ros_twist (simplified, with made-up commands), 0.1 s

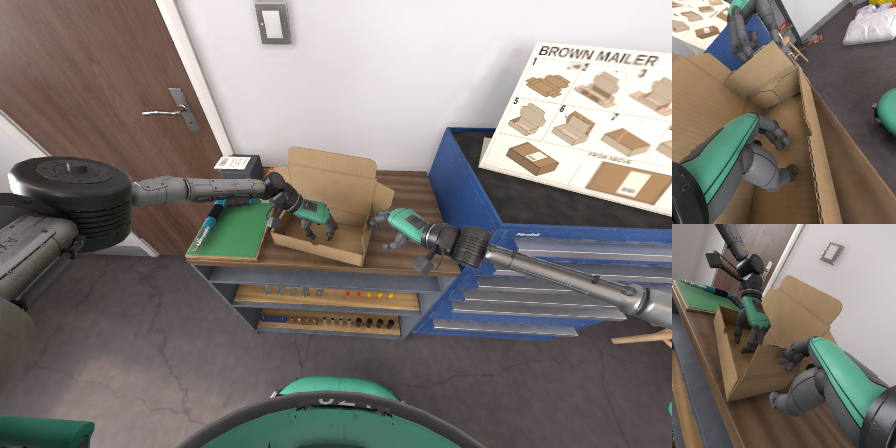R 476 -93 879, 26 37 -89, 73 53 43, 43, tips 15 19 125, 24 78 126, 6 75 125, -10 40 66, -21 39 60. L 530 77 799, 0 -7 -100, -7 99 -7, 30, tips 15 -24 124, 23 -69 125, 6 -69 125, -10 -40 66, -21 -40 59. Base. Head 3 45. Camera 107 4 1350, 65 4 -76, 5 -100 0

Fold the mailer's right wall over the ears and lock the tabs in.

right_twist: {linear: {x: 0.011, y: 0.029, z: -0.022}, angular: {x: 0.09, y: -0.48, z: 0.53}}
right_gripper: {position: 0.042}
right_thumb: {thumb_x: 0.000, thumb_y: 0.000, thumb_z: 0.000}
right_index: {index_x: -0.002, index_y: -0.012, index_z: -0.006}
right_middle: {middle_x: 0.000, middle_y: 0.000, middle_z: 0.000}
right_ring: {ring_x: 0.000, ring_y: 0.000, ring_z: 0.000}
right_little: {little_x: 0.000, little_y: 0.000, little_z: 0.000}
left_twist: {linear: {x: 0.000, y: 0.000, z: 0.000}, angular: {x: 0.00, y: 0.00, z: 0.00}}
left_gripper: {position: 0.033}
left_thumb: {thumb_x: 0.000, thumb_y: 0.000, thumb_z: 0.000}
left_index: {index_x: 0.000, index_y: 0.000, index_z: 0.000}
left_middle: {middle_x: 0.000, middle_y: 0.000, middle_z: 0.000}
left_ring: {ring_x: 0.000, ring_y: 0.000, ring_z: 0.000}
left_little: {little_x: 0.000, little_y: 0.000, little_z: 0.000}
cmd_vel: {linear: {x: 0.000, y: 0.000}, angular: {z: 0.00}}
head: {pan: 0.00, tilt: 0.00}
